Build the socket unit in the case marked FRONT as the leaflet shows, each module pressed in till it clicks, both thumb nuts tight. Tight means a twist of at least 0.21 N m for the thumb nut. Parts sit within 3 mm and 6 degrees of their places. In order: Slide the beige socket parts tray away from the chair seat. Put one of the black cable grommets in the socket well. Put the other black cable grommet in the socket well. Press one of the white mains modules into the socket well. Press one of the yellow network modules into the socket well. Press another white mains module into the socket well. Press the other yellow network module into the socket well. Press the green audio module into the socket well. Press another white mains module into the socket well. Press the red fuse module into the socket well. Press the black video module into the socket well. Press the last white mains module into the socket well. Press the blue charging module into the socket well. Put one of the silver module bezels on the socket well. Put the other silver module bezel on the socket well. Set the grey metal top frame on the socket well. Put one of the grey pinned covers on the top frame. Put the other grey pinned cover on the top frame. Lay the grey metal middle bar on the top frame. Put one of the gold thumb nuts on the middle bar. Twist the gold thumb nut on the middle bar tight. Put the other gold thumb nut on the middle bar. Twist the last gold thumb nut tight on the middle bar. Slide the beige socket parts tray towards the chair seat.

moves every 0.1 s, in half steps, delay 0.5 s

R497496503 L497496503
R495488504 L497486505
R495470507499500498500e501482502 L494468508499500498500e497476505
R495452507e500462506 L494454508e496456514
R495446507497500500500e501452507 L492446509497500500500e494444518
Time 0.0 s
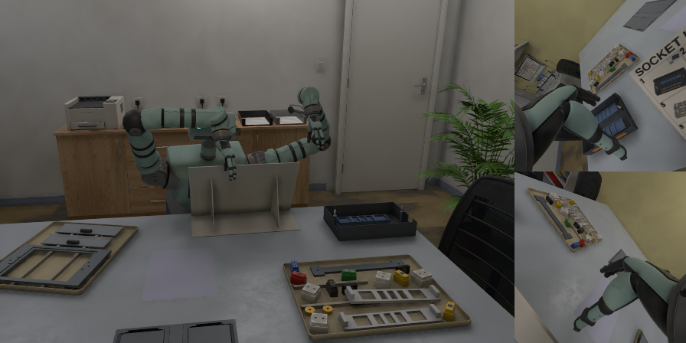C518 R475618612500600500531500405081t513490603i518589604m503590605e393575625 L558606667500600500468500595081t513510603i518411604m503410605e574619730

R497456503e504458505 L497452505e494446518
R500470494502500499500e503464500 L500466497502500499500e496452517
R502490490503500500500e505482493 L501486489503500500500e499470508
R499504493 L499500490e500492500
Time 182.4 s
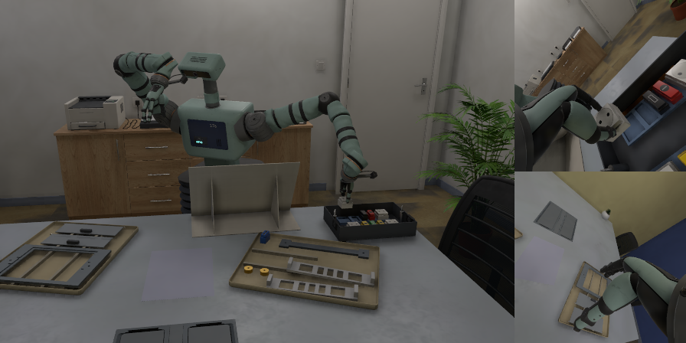C518 R411572627501600500460500408081t513490603i518589604m503590605e366532702 L588658644499600500514500401021t513483604i512438605m505462552e571568673

hold
hold
hold
hold
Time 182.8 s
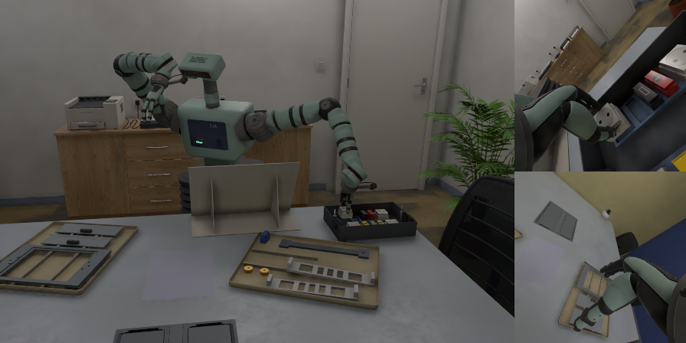C518 R411572627501600500460500408081t513490603i518589604m503590605e366532702 L589667645500600500514500401021t513483604i512438605m505462552e571571669

L498496501
L498498501
L498498501
hold
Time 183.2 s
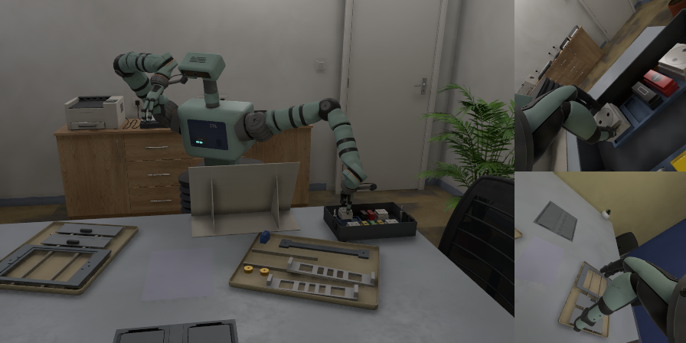C518 R411572627500600500460500408081t513490603i518589604m503590605e366532702 L589668645500600500514500401021t513483604i512438605m505462552e571572668

hold
L500500503498502504500
L501506502498504507500
L501506502498502507500
L501504502
L500502503498500501500
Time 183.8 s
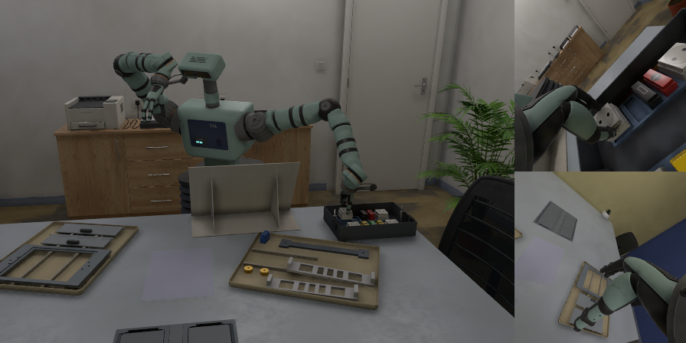C518 R411572627501600500460500408081t513490603i518589604m503590605e366532702 L589668645500600500514500401021t513483604i512438605m505462552e570572668

L501500504t503461483
L503498503
hold
L498498501499500496500
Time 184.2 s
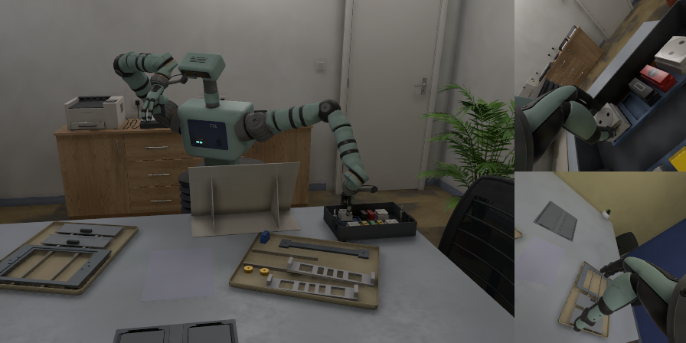C518 R411572627501600500460500408081t513490603i518589604m503590605e366532702 L589670644495600499512499401021t512483604i512438605m505462552e570573667

L496500501501502492500
L494502502501502489500
L494506500501500492500
L496512501500500494500
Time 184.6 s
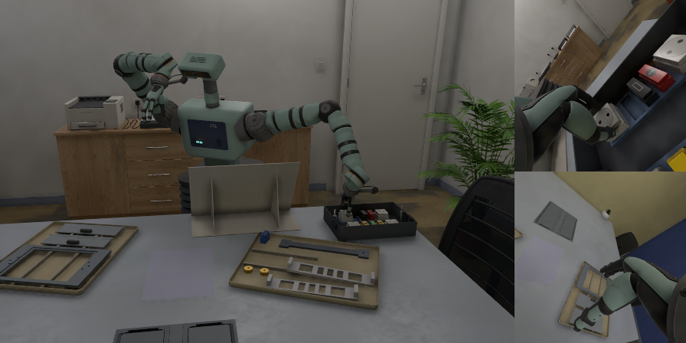C518 R411572627501600500460500408081t513490603i518589604m503590605e366532702 L589670645495600498512499401021t512483604i512438605m505462552e570573667

L498518501
L499522498
L499524498t506462483
hold
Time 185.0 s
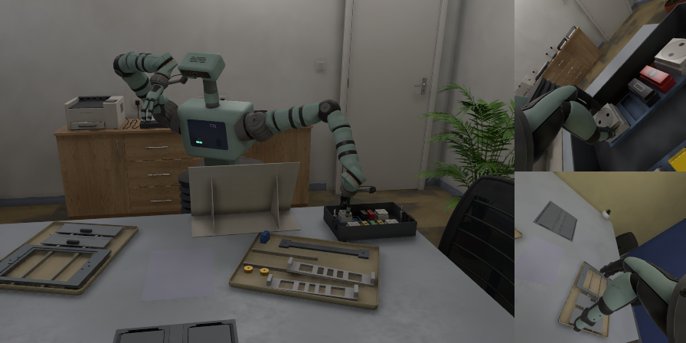C518 R411572627501600500460500408081t513490603i518589604m503590605e366532702 L589671645501600499512499401021t511483604i512438605m505462552e570573667

L500516500
L500504500
L500494500
L500492500
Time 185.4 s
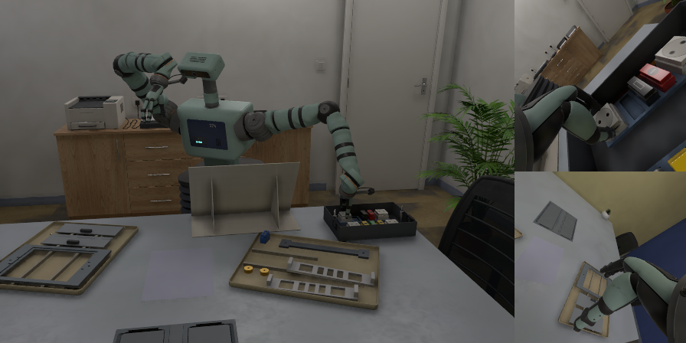C518 R410572627501600500460500408081t513490603i518589604m503590605e367532702 L588673645503600499512499401021t511483604i512438605m505462552e570574665

hold
L498492501
hold
Lt503470490i504530489
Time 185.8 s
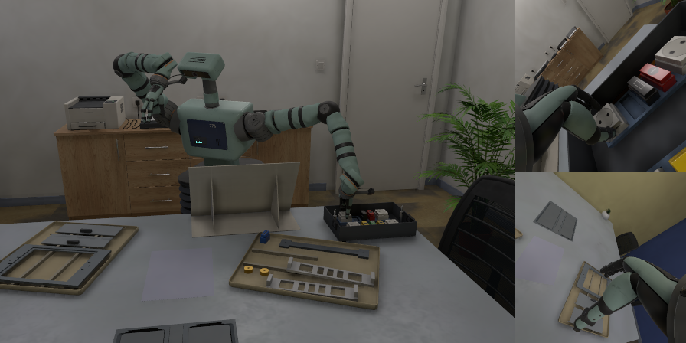C518 R411572627501600500460500408081t513490603i518589604m503590605e367532702 L588673645503600500512500401021t512484604i512438605m505462552e570575665

Lt501489498i501511498
L501492502t500501500i499500500
Lt498501500i491499500
Lt500502500i497499500
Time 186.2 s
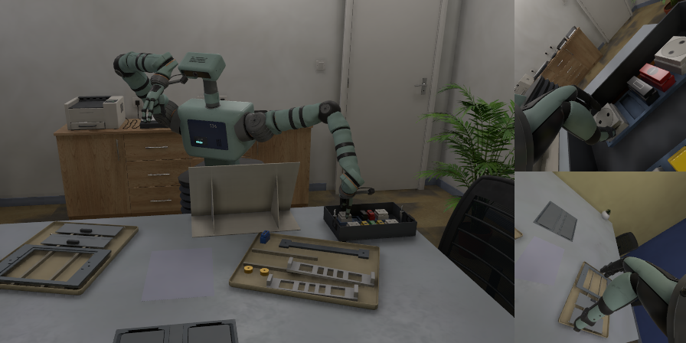C518 R411572627500600500460500408081t513490603i518589604m503590605e366532702 L588672645503600500512499401021t512483604i512438605m505462552e570574666

Lt500502500i498499500
Lt500506499i498495499m500501501
Lt500508500i498491499m500501505
L500492503t501506500m500502506
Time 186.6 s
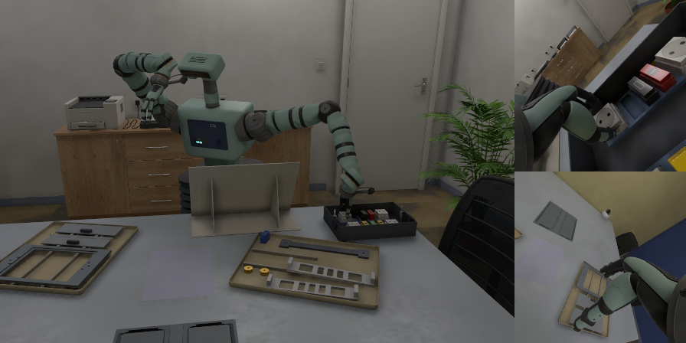C518 R411572627501600500460500408081t513490603i518589604m503590605e366532702 L589672645503600499512499401024t512485604i516436606m505462552e570574666

L500466503i500497500m500501507
L494440500t501500500i501502500m500500505
L474426491500504500500m500500504
L448426479501510502500
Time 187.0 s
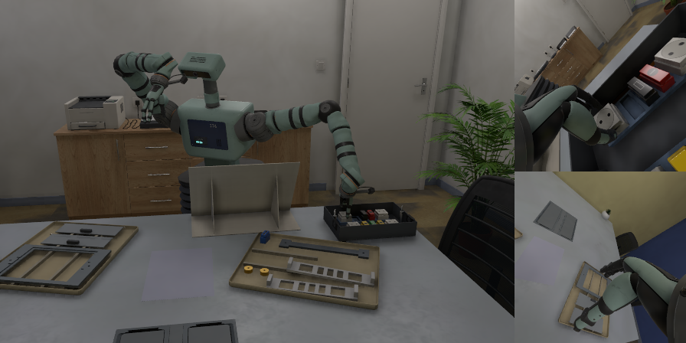C518 R411572627501600500460500408081t513490603i518589604m503590605e366532702 L588672644503600499512499401029t512488604i513432605m505462553e570573666

L420450465501516502500
L401482455501520502500
L395496451501520502500
L395498451501520502500
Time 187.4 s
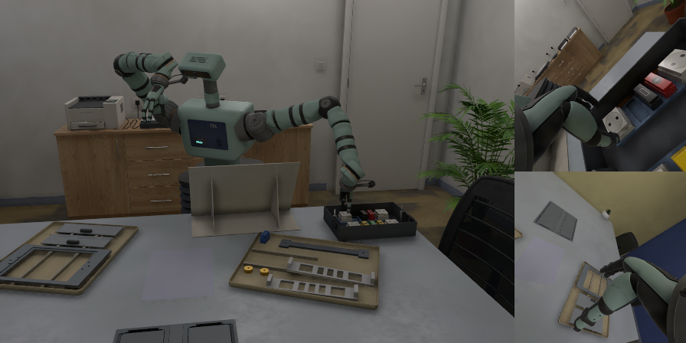C518 R411572627500600500460500408081t513490603i518589604m503590605e366532702 L588663644503600499511499401034t513493604i513428605m505463560e571570670

L394496453500520503500
L394496456500520503500
L394496453501520502500
L396498452501520502500e463540426
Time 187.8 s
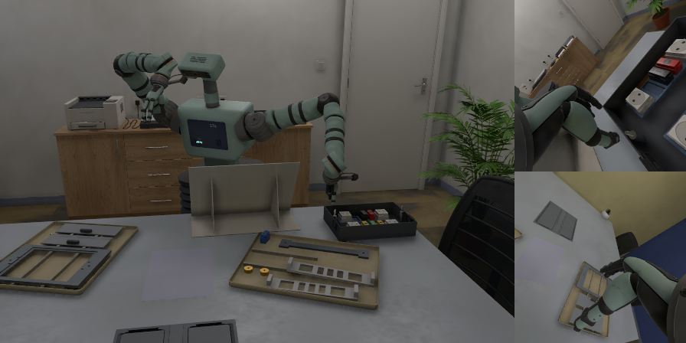C518 R411572627501600500460500408081t513490603i518589604m503590605e366532702 L569655636503600499499499400033t513492604i513429605m505464562e570567671

L394498453500522503500e456536427
L394496453498522501500e445534426
L394498453500520503500
L400500454500520503500
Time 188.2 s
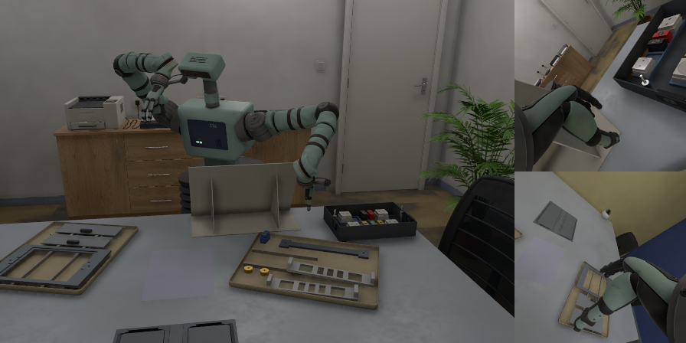C518 R411572627500600500460500408081t513490603i518589604m503590605e366532702 L546655625502600500483500401033t513492604i513429605m505464562e567574660

L420508465498516501500
L445516479498510501500
L474510491
hold
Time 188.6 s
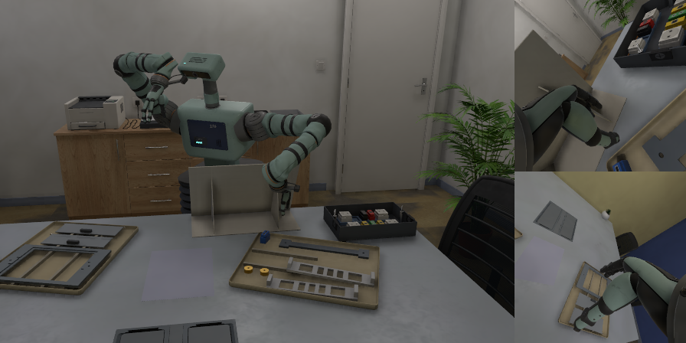C518 R411572627500600500460500408081t513490603i518589604m503590605e366532702 L523655614501600500467500405033t513492604i513429605m505464562e558582644

L500498503
hold
L500502503t500501500i500499500
L498528501
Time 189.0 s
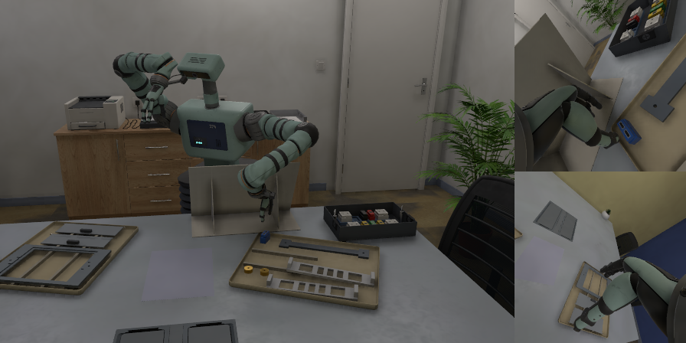C518 R411572627501600500460500408081t513490603i518589604m503590605e367532702 L507658607500600501458501409033t513492604i513429605m505464562e545588633

L498554501
L500558500
L501548502
L500538503
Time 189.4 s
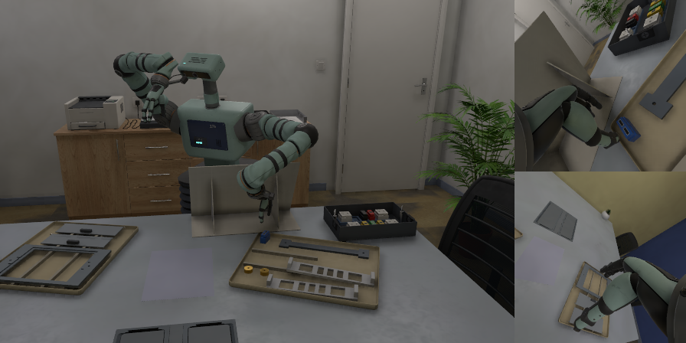C518 R411572627500600500460500408081t513490603i518589604m503590605e367532702 L507658607500600500458500409033t513492604i513429605m505464562e544589632

L498530504
L500516503
hold
hold
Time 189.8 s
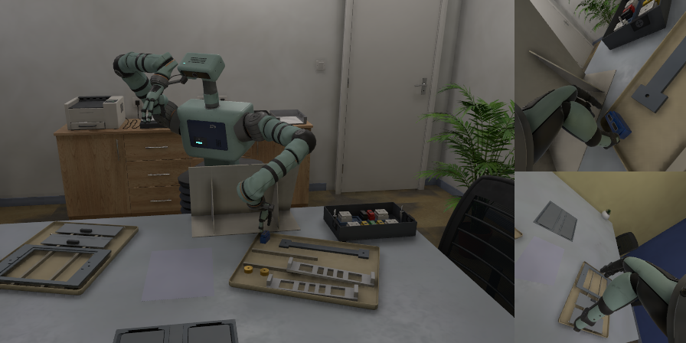C518 R411572627501600500460500408081t513490603i518589604m503590605e367532702 L507670606500600501458501409035t513493604i513428605m505464562e543594631

hold
Lt500494500i500506500
L498498504
Li500506500
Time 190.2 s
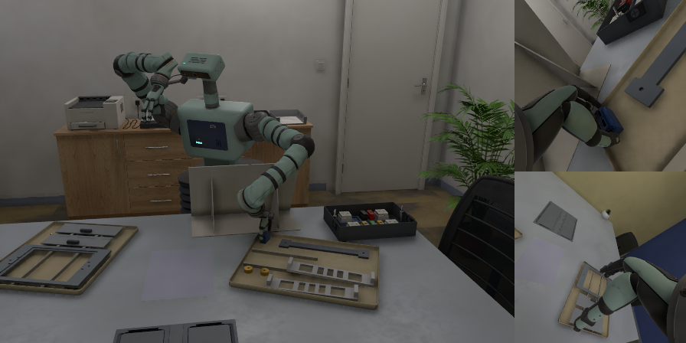C518 R411572627501600500460500408081t513490603i518589604m503590605e366532702 L507676606500600500458500409035t513493604i513428605m505464562e541599630

Lt500496500i500505500
Lt500494500i500507500
Lt501478496i502521496m500500498
Lt503465489i504534488m500500497
Lt504461486i505537485
Lt504460485i504538484m500500497
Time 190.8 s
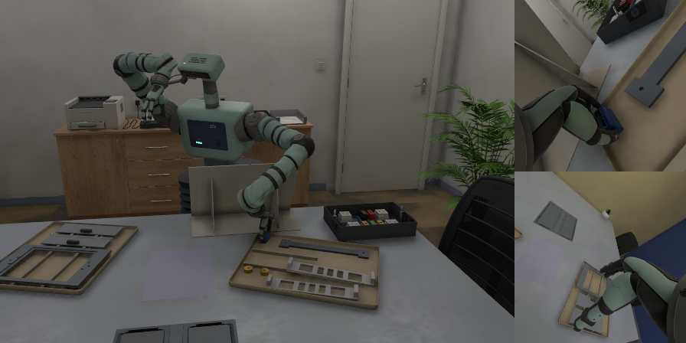C518 R411572627501600500460500408081t513490603i518589604m503590605e366532702 L507676606500600500458500409027t513489604i513434605m505464562e541599630

L498492501m500500497
L498466501
L501434504m500500497
L508404506
L520392512500498500500
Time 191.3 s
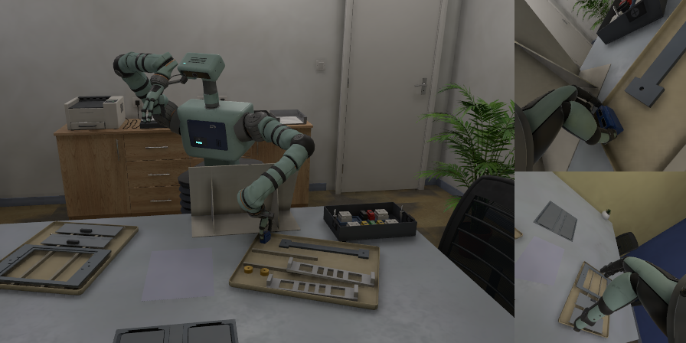C518 R411572627501600500460500408081t513490603i518589604m503590605e366532702 L507676606500600500458500409024t512486604i516435605m505464559e541599630

L555420527502490499500t506461485m500500498
L590458541502482499500
L608482550502480499500
L614492553502480499500
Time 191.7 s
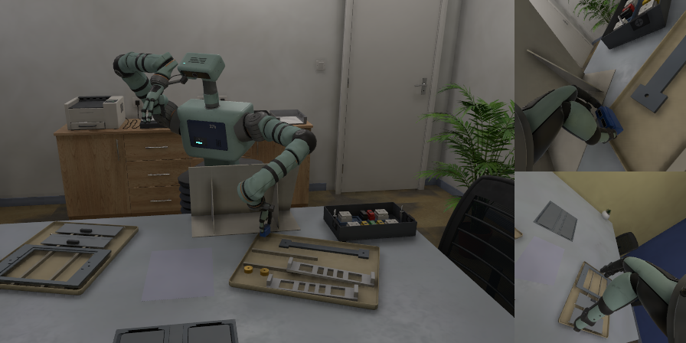C518 R411572627501600500460500408081t513490603i518589604m503590605e367532702 L508666606500600500458500409024t512486604i514435605m505464556e543594631

L612496551502480499500t505459483i504538483m500499499
L611496553500480500500t502477489i503518491
L607496551500480500500t498510505i497486507m500500509
L567496532502488499500t498507504i497490506
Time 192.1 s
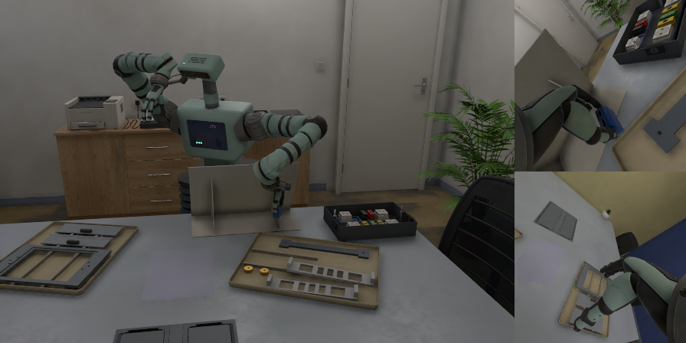C518 R411572627501600500460500408081t513490603i518589604m503590605e367532702 L522652612500600499466499406024t513486604i514435605m505463554e554583640

L520498512502496499500t499504503i498493504
L500498503t500500501i500500501
Lt500497501i500504501
L498496501t500497500i500504500
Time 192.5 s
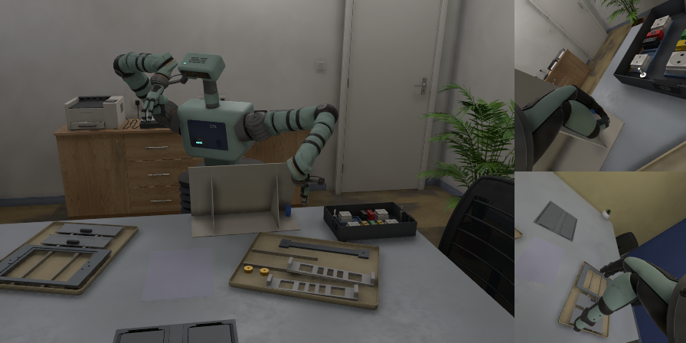C518 R411572627501600500460500408081t513490603i518589604m503590605e366532702 L547652623499600499481499402000t514464600i515458600m505463553e566575657

Lt500497500i501505500
Lt500499500
L507496505500512500500t500508500i499493500
L516496507500528500500t500514501i499486500
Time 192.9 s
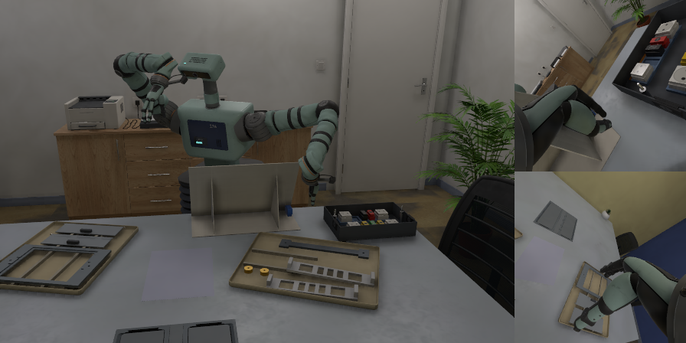C518 R411572627501600500460500408081t513490603i518589604m503590605e366533702 L553652626500600500485500401000t513469604i513450605m505463562e568573662

L526496506500542500500t500518500i499481500
L535498507500554500500t500519500i499480500
L533496508500554500500t500516500i500485500
L528496508499544498500
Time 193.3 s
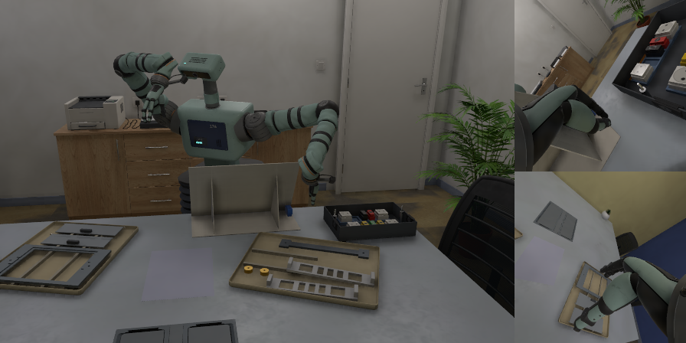C518 R411572627500600500460500408081t513490603i518589604m503590605e366532702 L553652626500600500483500401000t513467604i514455606m505463562e568573662

L517496504499526498500t500505500
L505496503500510500500
hold
hold
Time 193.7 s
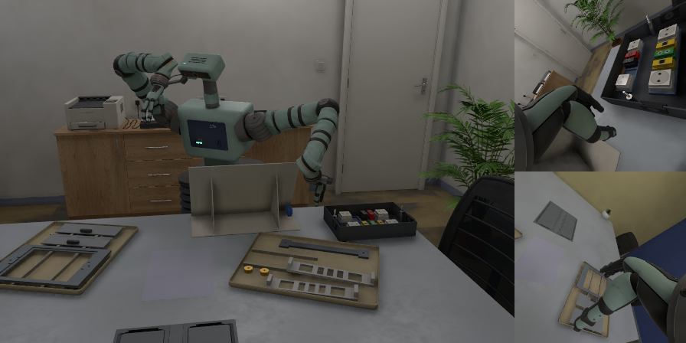C518 R411572627501600500460500408081t513490603i518589604m503590605e366533702 L560652627499600501451500413025t513486605i513434606m505463562e569572665

L494498505502488496500t500499500
L491500508503476492500t500495500i500505500
L487502509507468486500i500509500
L483502511508460485500i500505500
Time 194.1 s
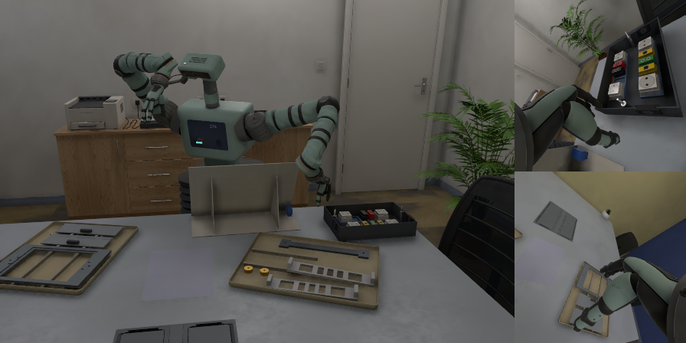C518 R411572627501600500460500408081t513490603i518589604m503590605e366533702 L563652627500600501437500422035t513493605i513428606m505463562e569570667

L482502513510456484500t500496500i500504500
L482502513510456484500t500496500i500502500
L483504511508458485500
L485504513508458485500t500497499i500505499
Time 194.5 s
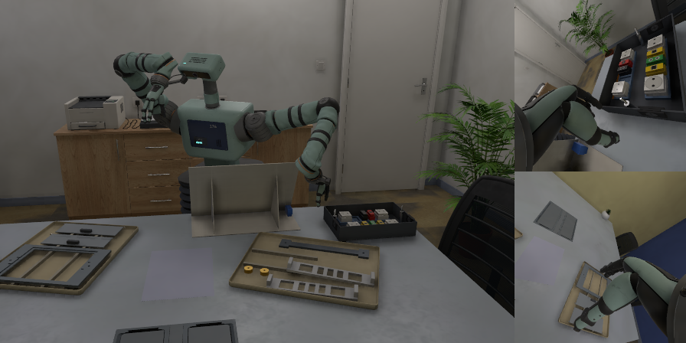C518 R411572627500600500460500408081t513490603i518589604m503590605e366533702 L562652628504600503447504415032t513491605i513430606m505463562e569571666

L485502513510456484500t501486497i501515496m500500498
L483502511510458484500t500499500i499500500m499500500
L483504511508458485500i500496501
L485504513508456485500m500500501
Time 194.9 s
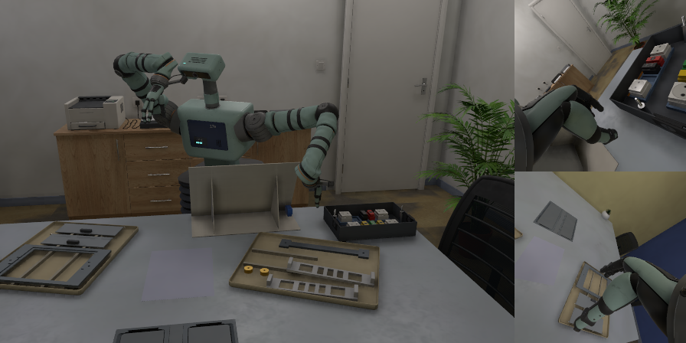C518 R411572627501600500460500408081t513490603i518589604m503590605e366533702 L558654631514598513478515404024t513486605i513436606m505463562e567575660

L485502513510456484500i500497500
L483502511510458484500
L486504512508458485500
L486504512508456485500
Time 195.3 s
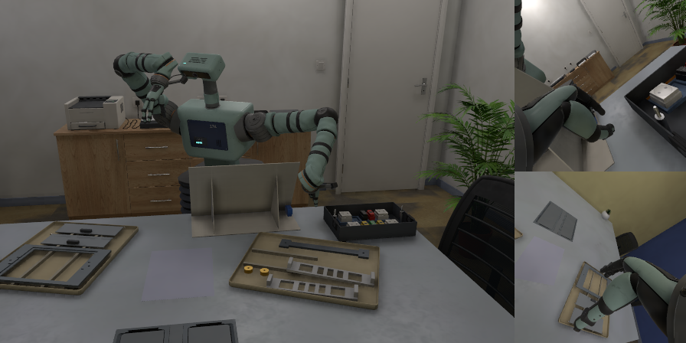C518 R411572627501600500460500408081t513490603i518589604m503590605e366532702 L555655633519595525513523403014t513479604i513443604m505463562e566579656

L485504513508456485500
L485502513508458485500
L486502512508458485500
L488504513508456485500
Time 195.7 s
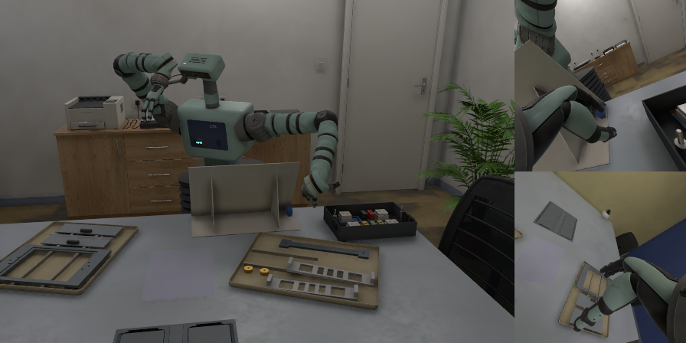C518 R411572627501600500460500408081t513490603i518589604m503590605e366532702 L552656636520590538546526415021t513484605i513438605m505463562e566581655

L488504513508456485500
L489502512508456485500
L489502512508458485500
L489502512508458485500
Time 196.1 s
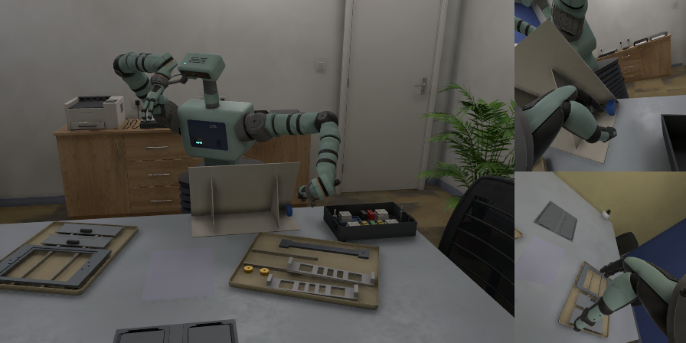C518 R411572627501600500460500408081t513490603i518589604m503590605e366532702 L549658638516585550574523437021t513484605i513438605m505463562e566582655

L489504512510456484500
L489504512510456484500
L490502513508456485500
L489504518507460486500
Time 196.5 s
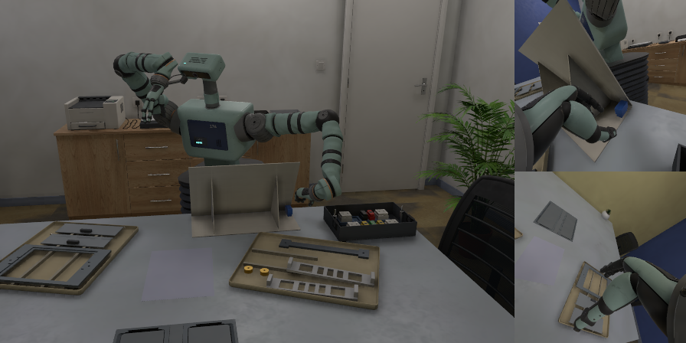C518 R411572627501600500460500408081t513490603i518589604m503590605e366533702 L546659641507580560593517466021t513484605i513438605m505463562e568581658

L479514534505474490500
L466522550
L469524553500498500500
L477520544
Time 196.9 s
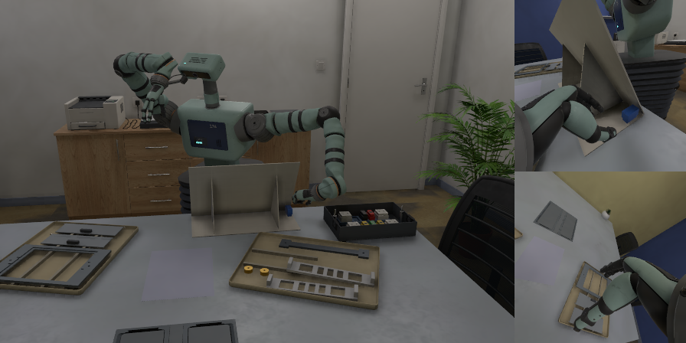C518 R411572627501600500460500408081t513490603i518589604m503590605e366533702 L543660643496575566600506500021t513484605i513438605m505463562e569578661

L488510526
L495500510
hold
hold
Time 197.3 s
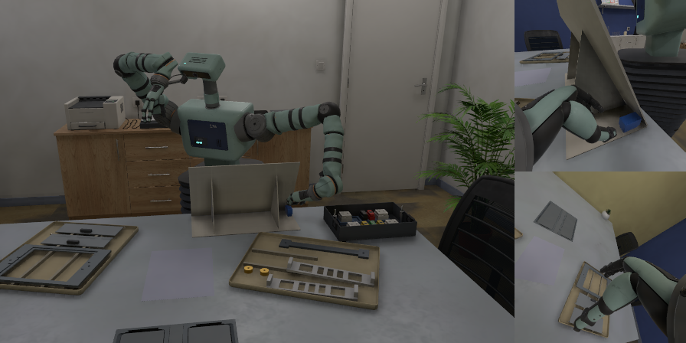C518 R411572627501600500460500408081t513490603i518589604m503590605e366533702 L538664651490573568599500515021t513484605i513438605m505463562e570575664

L497512515500498500500
L496526527
L496530529500498500500
L495526528
L494524526
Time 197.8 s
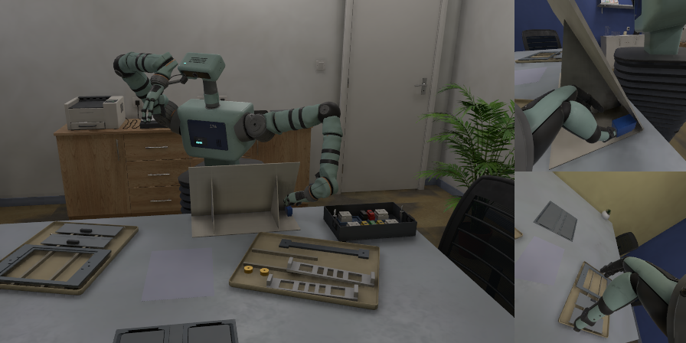C518 R411572627500600500460500408081t513490603i518589604m503590605e366533702 L536667655489573568599500516021t513484605i513438605m505463562e570575664

L494520524
L496510514
L498502507
hold
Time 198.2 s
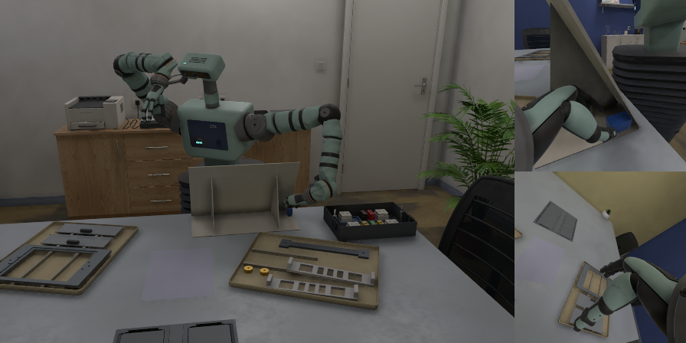C518 R411572627501600500460500408081t513490603i518589604m503590605e366533702 L535672659488573568599500517021t513484605i513438605m505463562e570577663

hold
Lt500496500i500502500
Lt500494500i500504500
L500498500t500494500i500504500
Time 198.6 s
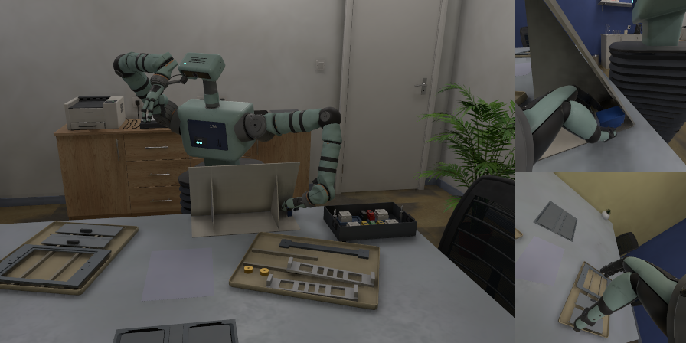C518 R411572627501600500460500408081t513490603i518589604m503590605e366533702 L534677664488573568599500517021t513484605i513438605m505463562e570580663

Lt500494500i500504500
L500498503t500495500i500504500
Lt500496500i500504500
Lt500496500i500504500
Lt500495499i500505499
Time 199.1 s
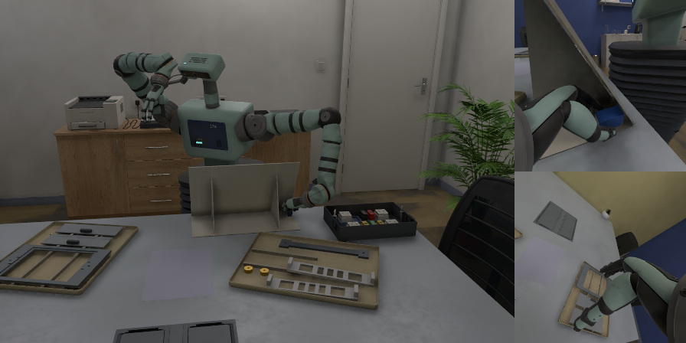C518 R411572627501600500460500408081t513490603i518589604m503590605e366533702 L534677664488573568599500517018t513481605i513439605m505463562e570580663

Lt501486495i502513496m500500498
L498496501t502478491i503521492m500500497
L499496496t502477490i503522491
L502494490t502477491i504523491m500500497
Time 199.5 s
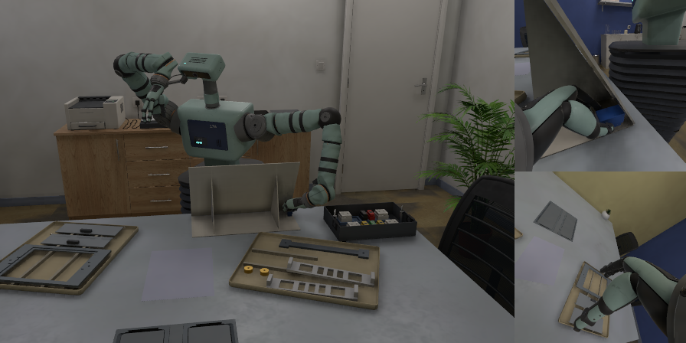C518 R411572627501600500460500408081t513490603i518589604m503590605e366533702 L535677664488573568599500517010t513476605i513443606m505463562e570580662

L503492485m500500497
L503490479497500500500
L506488474493502498500t504478491i497523490m500500497
L510484468487504498500t508479491
L513478463477510498500t511479492i494522490m500500498
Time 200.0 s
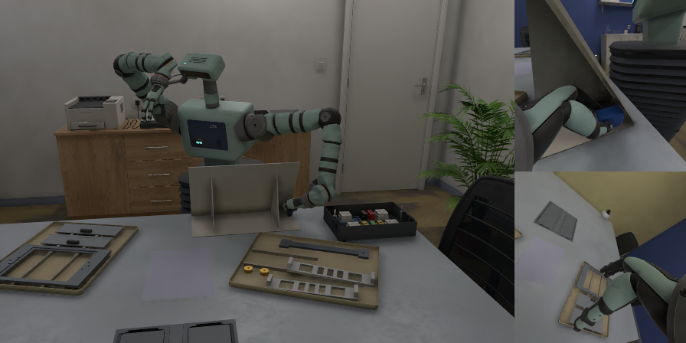C518 R411572627501600500460500408081t513490603i518589604m503590605e366533702 L535677663488573568599500517007t513473604i512445605m505463560e570580662

L516472457469514498500t513479492m500500498
L519472458465514496500
L520476462463514497500t509476490i503521491m500499498
L515484477460512500500t503475490i504520492
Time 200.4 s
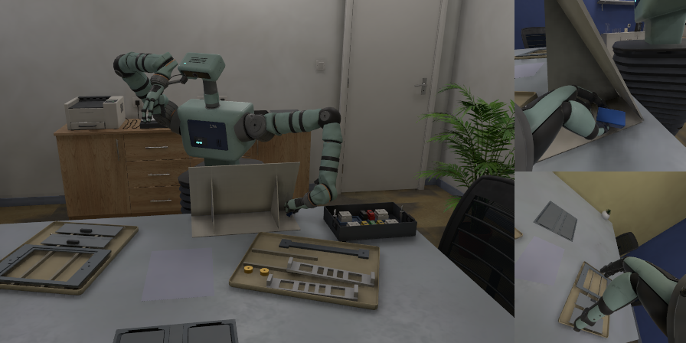C518 R411572627501600500460500408081t513490603i518589604m503590605e366533702 L536675657490575565599500516004t507471603i522446605m505463556e570579662

L509492492457510502500t499476490
L508496501456510504500
L510496502454512505500t497477491i502522491
L511498501454512505500
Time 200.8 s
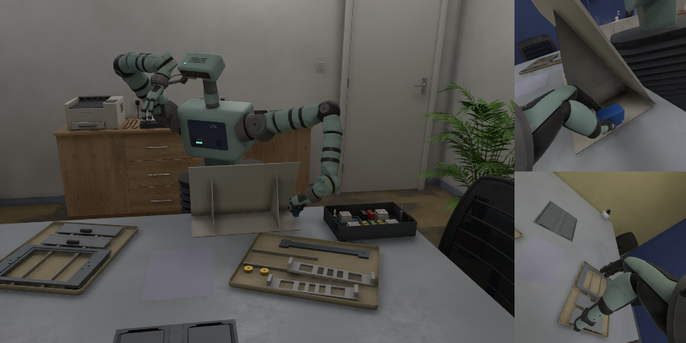C518 R411572627501600500460500408081t513490603i518589604m503590605e366533702 L540671647497588547600500506007t518474605i513446605m505463554e570574665

L511500501456510504500
L510500502456510504500
L511500504456510504500e509500529
L511500501454510505500
